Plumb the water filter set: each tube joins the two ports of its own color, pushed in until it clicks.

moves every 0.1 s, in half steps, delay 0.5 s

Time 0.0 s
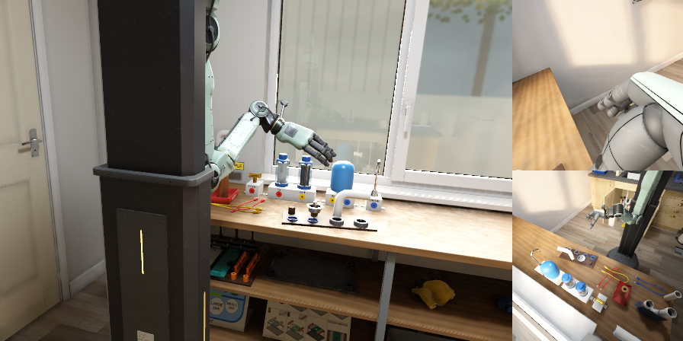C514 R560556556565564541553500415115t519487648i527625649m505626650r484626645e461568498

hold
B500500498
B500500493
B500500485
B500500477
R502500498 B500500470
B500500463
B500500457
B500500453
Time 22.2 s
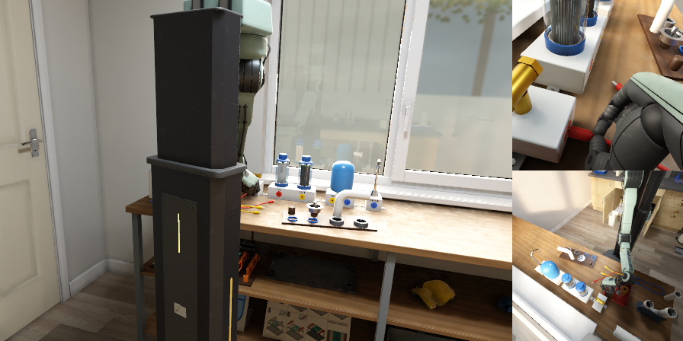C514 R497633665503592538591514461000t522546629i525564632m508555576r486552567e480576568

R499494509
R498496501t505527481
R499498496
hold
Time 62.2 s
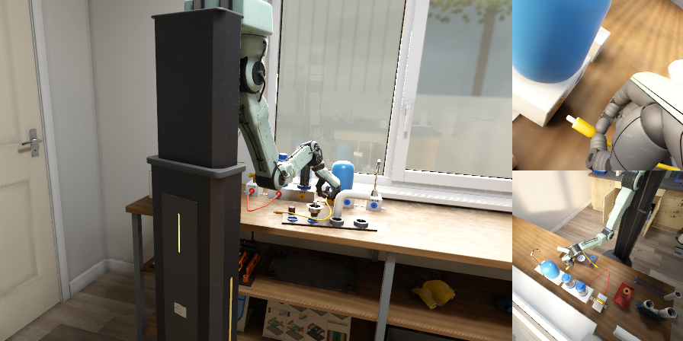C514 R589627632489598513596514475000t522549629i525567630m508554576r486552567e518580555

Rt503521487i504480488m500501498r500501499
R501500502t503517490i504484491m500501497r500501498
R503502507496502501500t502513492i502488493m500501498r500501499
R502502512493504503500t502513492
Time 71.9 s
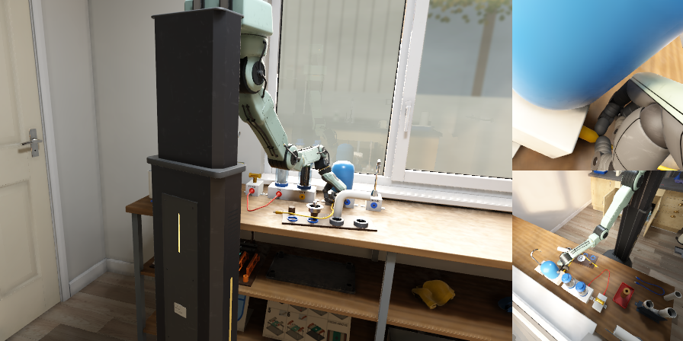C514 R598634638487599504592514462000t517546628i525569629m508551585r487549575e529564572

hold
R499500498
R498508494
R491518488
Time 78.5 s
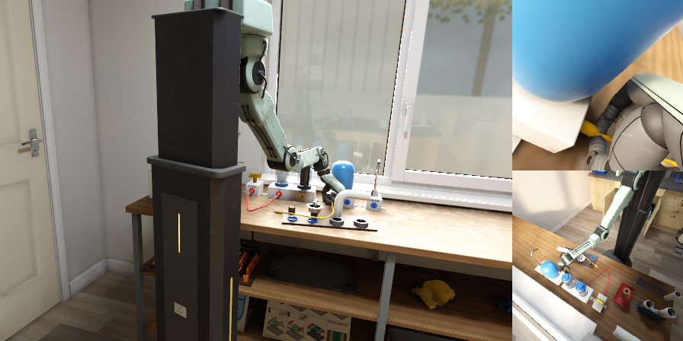C514 R597636638487599505591514462000t523545628i525563630m509554575r486552568e528565571

R497494493t500488502i498514501m500500506r500499506
R488470485t500495501i499505500m500499504
R479442480500498500500t500499501i500500501m500500502
R472432478499494498500t500501500
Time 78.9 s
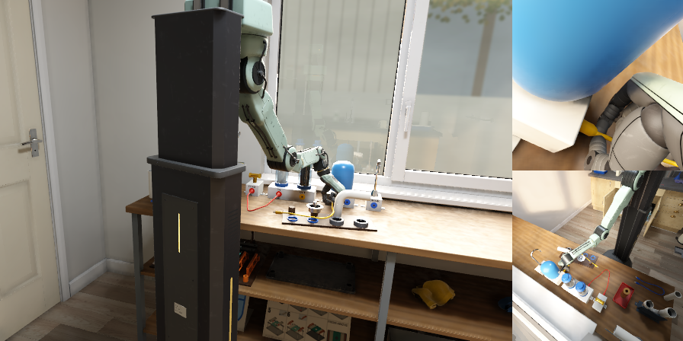C514 R597636638487599504591514462000t523545627i525563629m509553577r486551569e528566571

R463438476499486498500t500501500i500499500
R456452474501478497500
R449470475502466493500
R447486473503458490500
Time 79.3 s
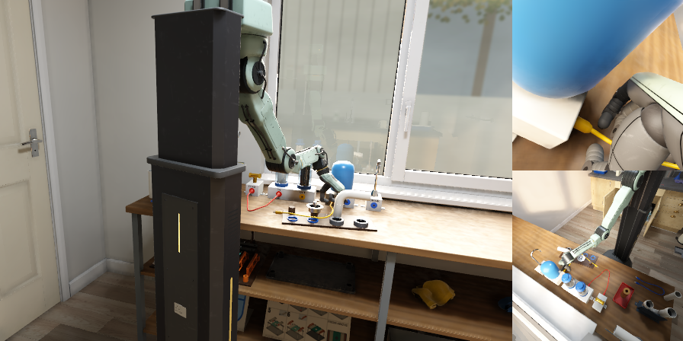C514 R595633636487599504592514462014t522533628i523580630m508552588r486548580e526568569

R447496473506456487500
R450500476507454484500
R450502476509452484500
R452502476509452484500
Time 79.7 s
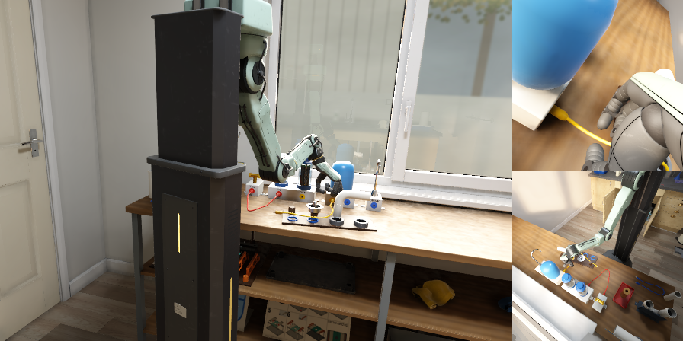C514 R587619631489599504595512472012t522534629i523578631m508552589r486549580e520576561

R453500478507452484500
R451500478507452484500
R450500476503452486500
R450502476498452490500
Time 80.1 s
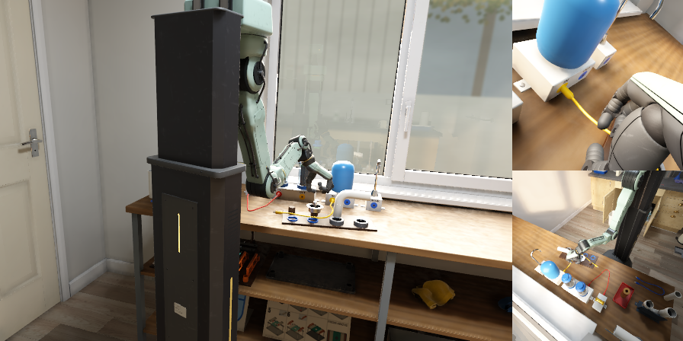C514 R576617625497600505600502506012t522534629i523578630m508552589r486549580e508586545

R451502478495452493500
R451502478492452495500
R451500478489452498500
R451502478487452501500
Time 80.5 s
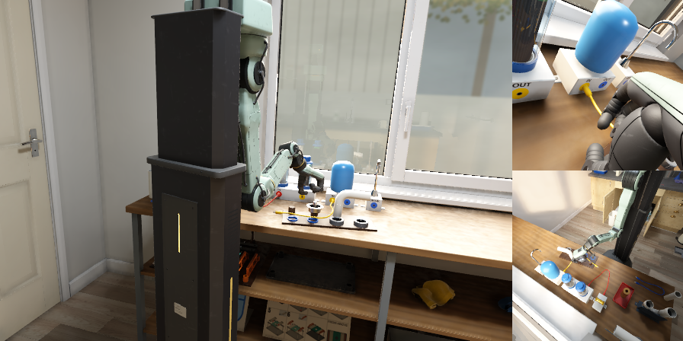C514 R566617621507599512590489542012t522534629i523578630m508552589r486549580e497592526

R453506479485452501500
R457512482484452504500
R462522485486452503500
R467532487488450502500
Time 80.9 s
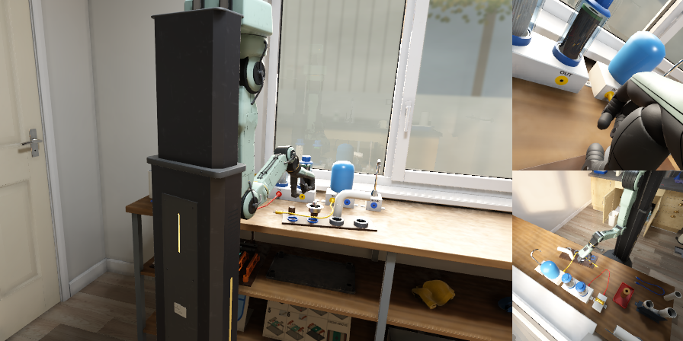C514 R555617615510599511568485572012t522534629i523578630m508552589r486549580e491594514

R472542487493450503500
R479544491494456502500
R490528495496474501500
hold
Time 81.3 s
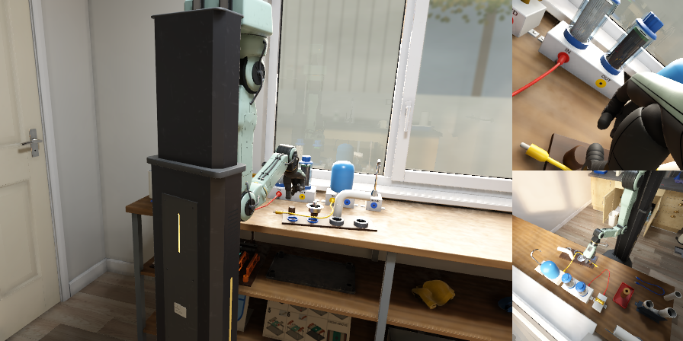C514 R545618611508600505540492591012t522534629i523578630m508552589r486549580e489594511

R500500500
hold
R502504499501500502500
R504518500
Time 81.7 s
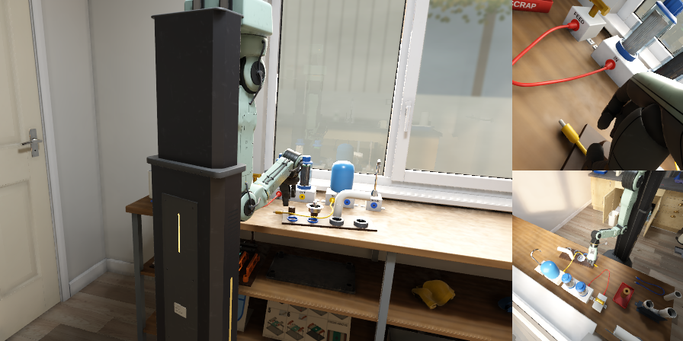C514 R538627608506600500500500600012t522534629i523578630m508552589r486549580e490594512

R509530501501502504500
R506530500
R503524501
R500522500
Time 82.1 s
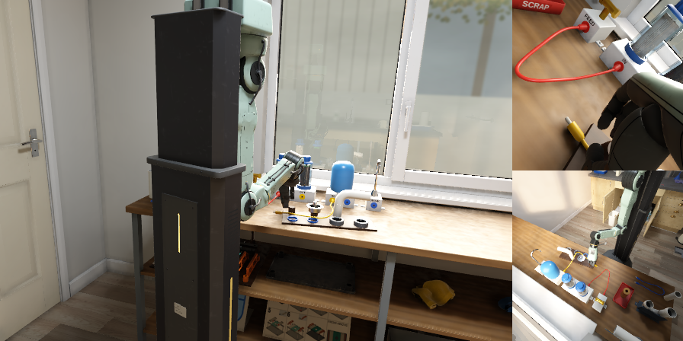C514 R537628608506600500496501600012t522534629i523578630m508552589r486549580e490594512

R500518500500500500500
R499512498
Rm500500503
hold
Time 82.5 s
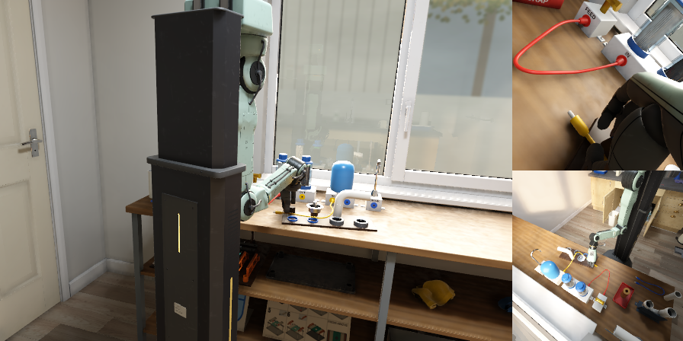C514 R539633608503600500497500600012t522534629i523578630m508552589r486549580e490594512

Rm500500504
Rt500501500i500498500
Rt500504500i501495500m500500503
hold
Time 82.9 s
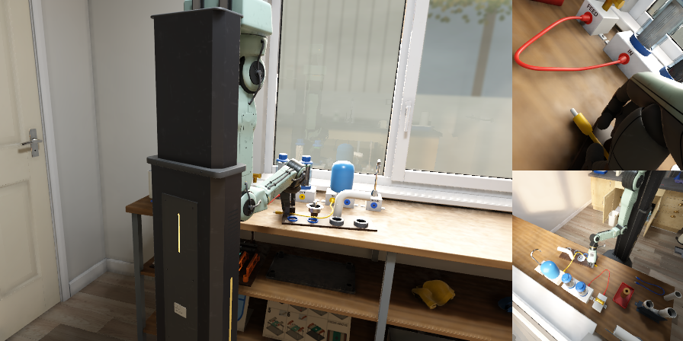C514 R538636608504600501497499600012t522534629i523578630m508553587r486549580e490593512

Rt500504500i501495500
Ri500495500
Ri500495500
Rt500502500i500495500
Rt500503500i501495500
Rt500504500i501495500
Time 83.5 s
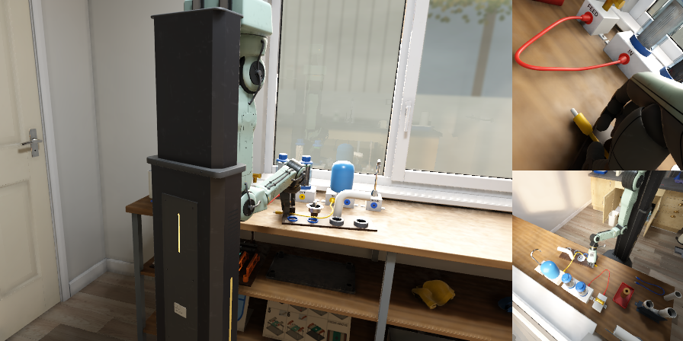C514 R538636608504600501497499600007t522537629i524574630m508552587r486549580e489594511

Rt500504500i501495500
Rt500504500i500497500
Rt500505500
R501506497t500505500
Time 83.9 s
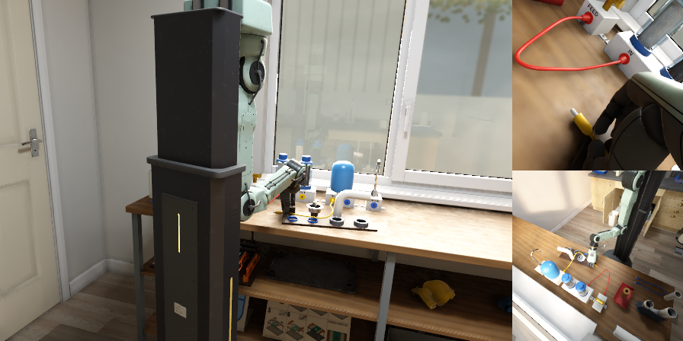C514 R538636608504600501497499600002t522540629i524569631m508552587r486549580e489594511

R501500497t500505500
R499488498t500502498i500497498m499500500r500500498
R493466503t502511493i503487493m500500497r500500496
R485452506t504520486i505478485
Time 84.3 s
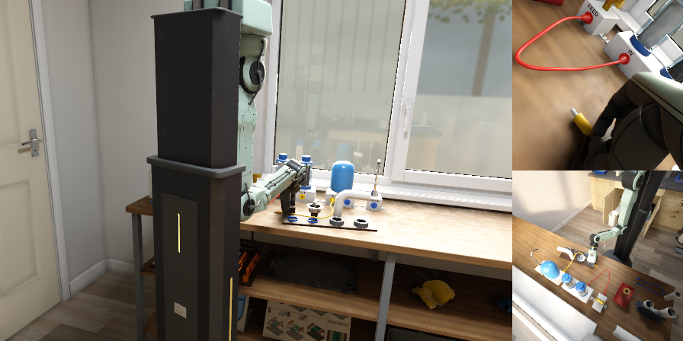C514 R538636608504600501497499600000t522544629i525563631m508552587r486549580e489594511

R488468502t505526482i506475481m500500496r500500496
Rt504522485i505481485m500500496r500500497
Rt502515490i503487491m500500496r500500497
Rt502511492i503491493m500500496r500501497
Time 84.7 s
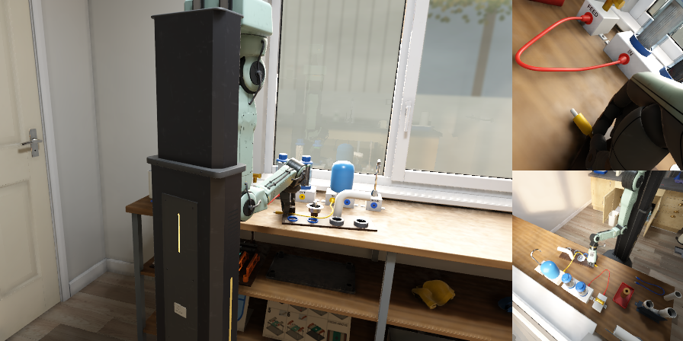C514 R538635608504600500497500600000t522548630i525564631m508552589r486549580e490594511

Rt501509494i502493495m500500496r500501497
Rt501506496i502496497m500500496r500501497
Rt500503497i501499498
R503504501500498496500t500497499i499504500m500500502r500499501
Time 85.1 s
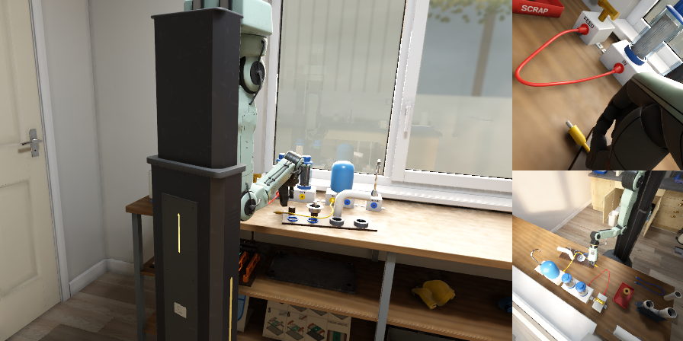C514 R536628608504600500497500600000t522549629i525561630m508552585r486549575e490594512

R504510500501496491500t500488501i498513501m500500507r500499506
R504512499500496489500t500483502i498519502m500501509r500498508
R504510499500496489500i498515501m500500508r500500507
R504510499500496489500t500494500m500500505r500500504
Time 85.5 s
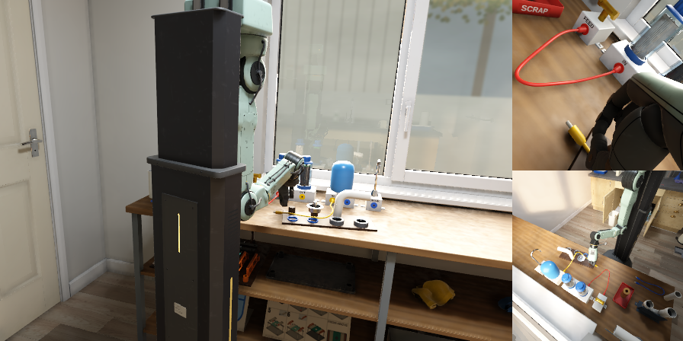C514 R536628609503600500497500600000t522548628i527561629m508552579r486550571e490594512

R504510499500498489500i499501500
R504512499500498489500t500501500i499499500
R502514499501496491500t500501500
R500516500t500501500i500499500
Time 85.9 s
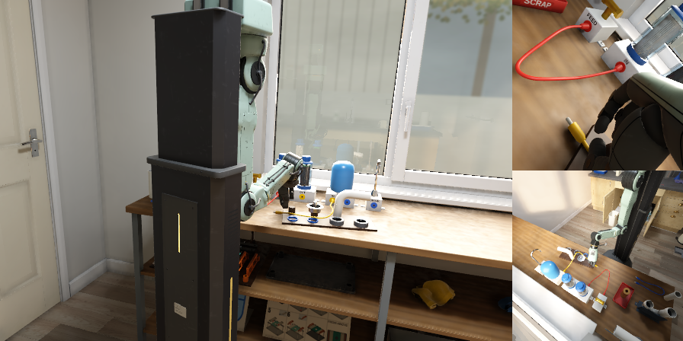C514 R537630609509600501495500600006t522538628i525574630m508552584r486548575e489594511

R500518500t500501500i500499500
R500518500t500501500
R500516500i500499500
R500510500t501501500i500499500
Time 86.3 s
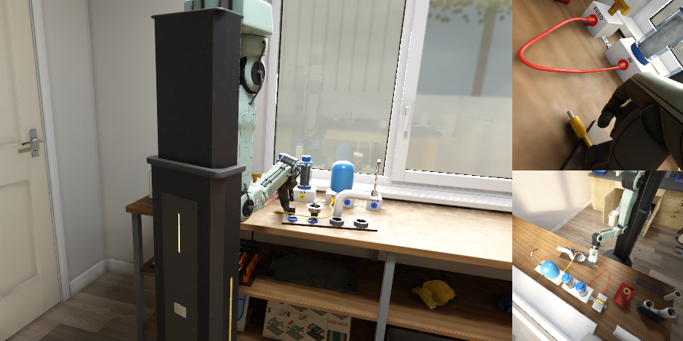C514 R538632608516599501493500600016t522532628i524581630m508552589r486548579e488593509

hold
Rt500501500
hold
Rt500501500i500498500
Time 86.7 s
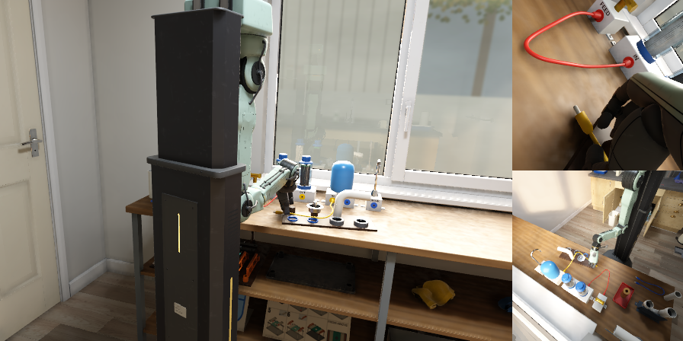C514 R539636608519598501491500600014t522533629i524579630m508552589r486548579e487593508

Rt500504500i500495500
Rt500504500
Ri501496500
Rt500502500i501496500
Ri501496501
Rt500502500i500496501
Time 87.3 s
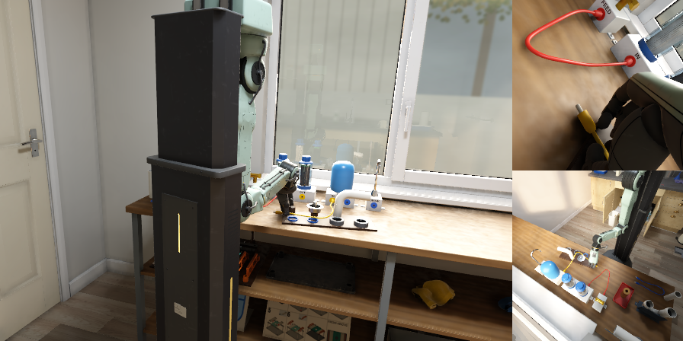C514 R539637608519598502491500600012t522534629i523579630m508552589r486548579e487593508

Rt500502500i500496500
Rt500503500i500495500
Rt500504500i501495500
Rt500504500i501495500
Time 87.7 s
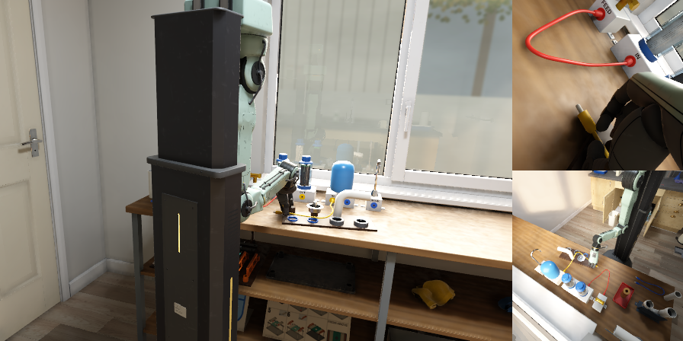C514 R539637608519598502491500600006t522538629i524574630m508552589r486548579e487593508

Rt500504500i501495500
Rt500504500i499500500
Rt500505499
Rt500504497i500496498
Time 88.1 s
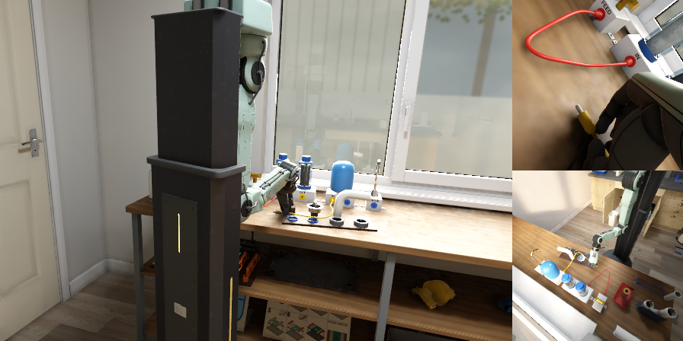C514 R538637608519598502491500600001t523541629i524570630m508552589r486548579e487593508

Ri501495498m500500498r500500498
R501500502t501504497i501494498m500500497
R501492502i501494498r500500497
R500480500t501506497m500500498
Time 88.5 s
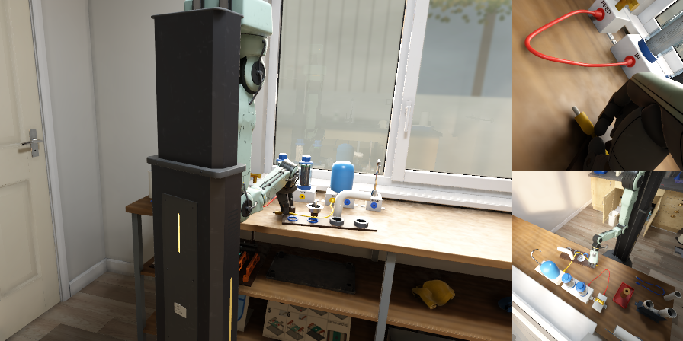C514 R539637608519598502491500600000t522543629i525566631m508552589r486548579e487593508

R494460502t501507497i501494497m500500498r500501498
R491452505t501508496i501494497
R493470505t501509496i501494497
Rt501510495i501493497m500500499r500500499
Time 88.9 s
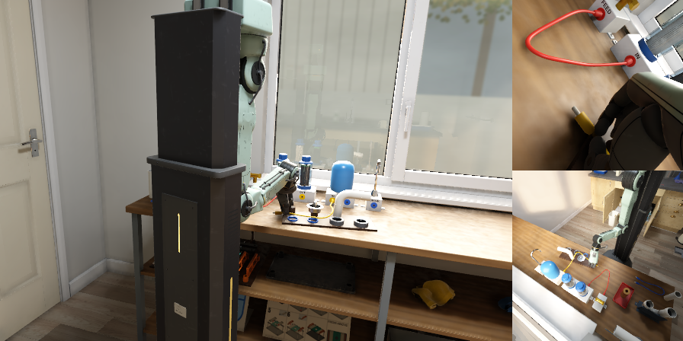C514 R538637608519598501491500600000t522544629i525566630m508552587r486548578e487593508

R500498500t501511495
Ri501492496m500500499r500500499
Rt502511494i502491495m500500498r500500498
Rt502512494m500500497r500501497
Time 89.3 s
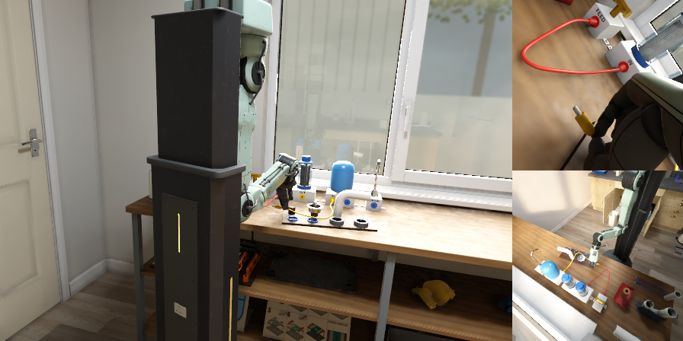C514 R538631608519598502491500600000t522543629i525564630m508552585r486549576e488593509

Rt502513493i502490494m500500496r500501497
Ri502489494r500501497
Rt502514493m500501497r500501497
Rt502514492i502488493m500501497r500501497
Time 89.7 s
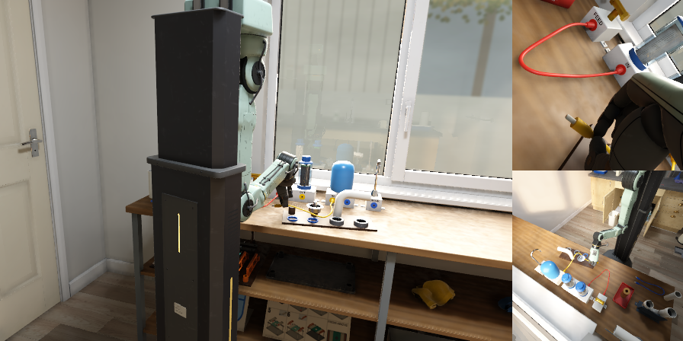C514 R537628609519598502491500600000t522545629i525563630m508552584r486549575e488593509

Rt502515492
Ri502488493m500501498
hold
Rr500500499
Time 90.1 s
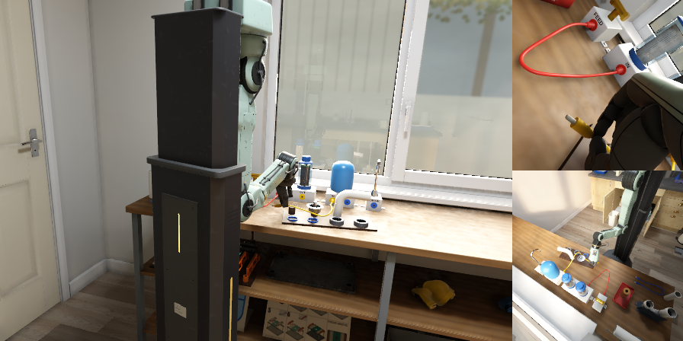C514 R537628609519598502491500600000t522545629i525563630m508553580r486550571e488593509

hold
hold
hold
hold
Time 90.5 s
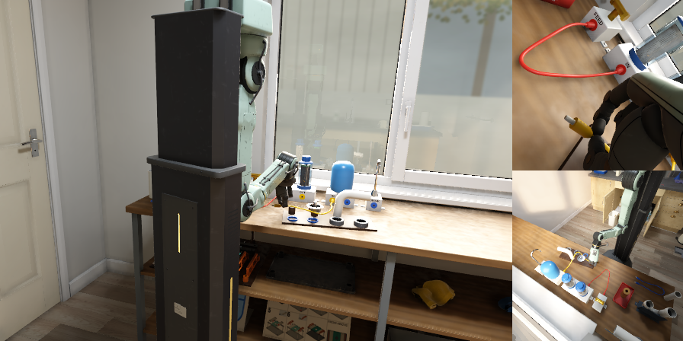C514 R537628609519598502491500600000t523545630i528563631m508554577r486551568e488593509

hold
R501498502500504500500
R498494507501520502500
R495490510501538504500
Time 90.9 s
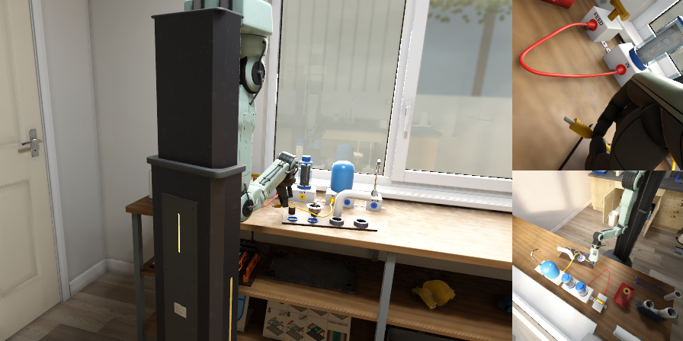C514 R537628609519598502491500600000t522545630i525563631m508554576r486551567e488593509

R494486511502546506500t503516491i503486492
R492486512502546506500t503519489i503484490
R492486514501546504500t503522487i504481488
R495486515501546504500t504524485i505479485
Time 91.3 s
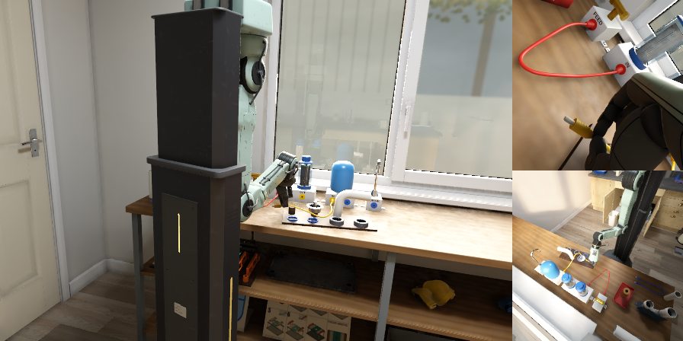C514 R537628609519598501493500600000t522545630i525563631m508554576r486551567e488593509

R498490516502546506500t504524484
R499492520505546507500t504525484i505478484r500500501
R502494523505546507500t504525483m500499501
R506500528507546506500t505526483i506477483
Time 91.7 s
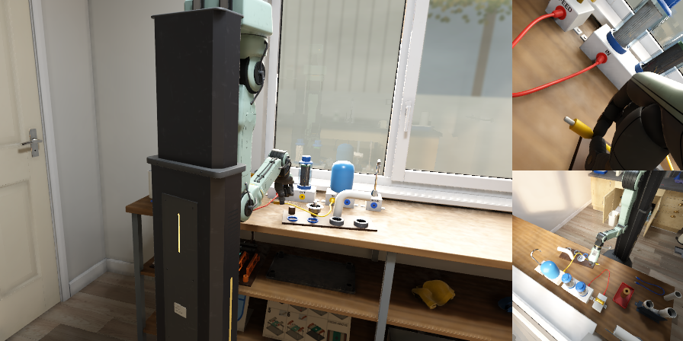C514 R536626611515599498521499598000t522545630i525563631m508554576r486551567e488593509

R510502532509544507500t505526482
R513504534509544507500t505527482i506476482
R515508533511544506500t505527481
R517512532514542508500t505528481i506475481
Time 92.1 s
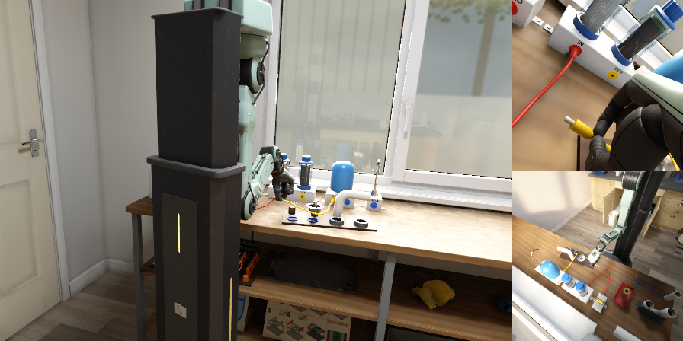C514 R535623615509600495558499582000t522546630i525563631m508554576r486551567e490594513

R520516531518540508500t505528480m500501499
R522520530522540507500i506475480
R524526529526538507500t505529479i506474479r500500499
R523528527528534506500
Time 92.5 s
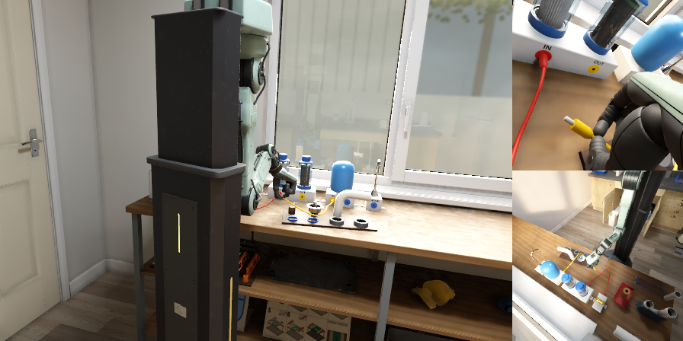C514 R537624622502600499582499557000t522546630i525563631m509553577r486551568e492593522

R522528524527528504500
R521526520527522503500
R518526514527516503500
R515526511526512501500
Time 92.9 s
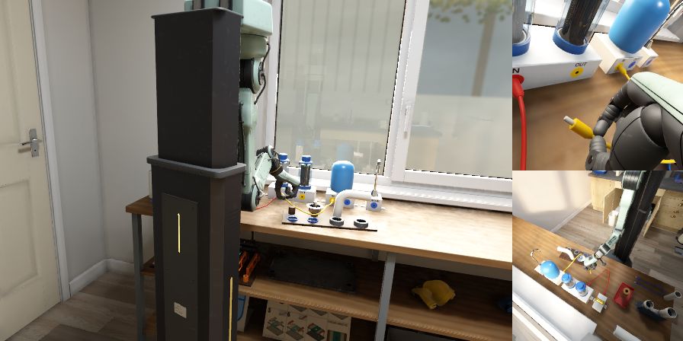C514 R540627628498599511595499531000t522546630i525563631m509554577r486551568e494592528

R513526510525510499500t505528481i506475481m500500499r500501500
R512524508523508500500t504524484i505479484m500500498r500501499
R506514504515506501500t504520488i504482488m500501497r500501498
R503506501t503516490i503485490
